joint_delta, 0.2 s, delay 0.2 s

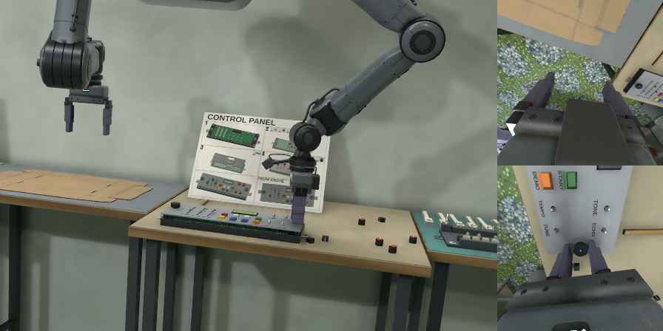R joints 4 62 -75 109 -26 -46 -171, 139 -295 50, 0 0 -100, 100 5 0, 32. L joints -30 -5 10 130 5 -100 -16, 253 300 215, 0 0 -100, 0 -100 0, 94. Torso joints 657. Base. Camera -1247 -235 401, 99 5 -16, 7 -99 8

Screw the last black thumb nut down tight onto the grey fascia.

R499500500500500500500468 L499500500500500500500500 B500500500
